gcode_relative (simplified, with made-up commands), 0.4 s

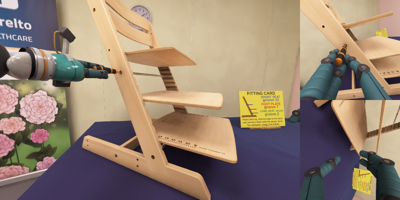R 492 -389 239, 83 25 -50, 47 15 87, 46, tips 0 -32 145, 12 31 147, -12 31 146. L 587 139 385, 89 -46 -4, -45 -84 -30, 0, tips 0 -8 148, 12 -35 158, -12 -10 156. Base. Head 0 9. Camera 200 0 361, 99 0 -15, 0 -100 0

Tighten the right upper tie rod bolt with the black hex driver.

T2 G91 G1 X0.1 Y-0.1 Z2.2 A-5.2 B2.7 C-0.2 S0.0
T2 M100 (thumb) 0.0 -1.9 -3.0
